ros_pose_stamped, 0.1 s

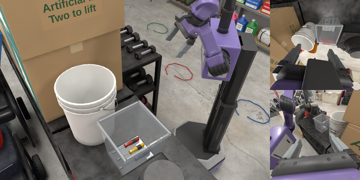R 439 -81 1459, -14 90 -41, 98 19 8, 94. L 324 481 1503, 47 8 -88, -48 86 -18, 94. Camera 331 1334 2045, 13 -71 -69, -98 -18 0
right_pose: {position: {x: 0.4389, y: -0.0806, z: 1.4591}, orientation: {x: -0.519, y: -0.659, z: -0.372, w: 0.398}}
right_gripper: {position: 0.0940}
left_pose: {position: {x: 0.3236, y: 0.4814, z: 1.5026}, orientation: {x: -0.261, y: 0.934, z: -0.026, w: 0.242}}
left_gripper: {position: 0.0940}

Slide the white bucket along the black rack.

right_pose: {position: {x: 0.4395, y: -0.0801, z: 1.4589}, orientation: {x: -0.519, y: -0.659, z: -0.371, w: 0.398}}
left_pose: {position: {x: 0.3554, y: 0.4905, z: 1.4731}, orientation: {x: -0.343, y: 0.920, z: -0.060, w: 0.179}}
